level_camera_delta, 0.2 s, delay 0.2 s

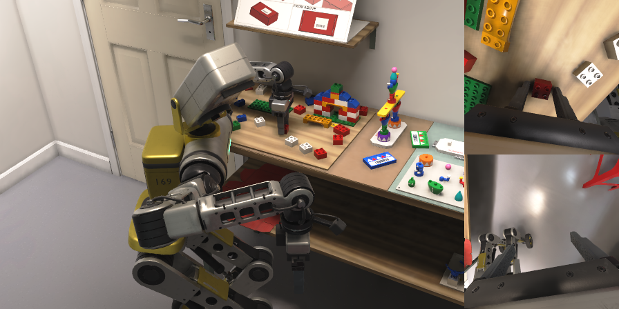R 74 916 922, 0 100 0, -7 0 -100, 110. L 98 1048 1737, 0 100 0, -33 0 -94, 46. Base. Camera 1074, -4 55 83, 100 8 0

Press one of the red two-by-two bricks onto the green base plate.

R500500500 L500500500500500500460
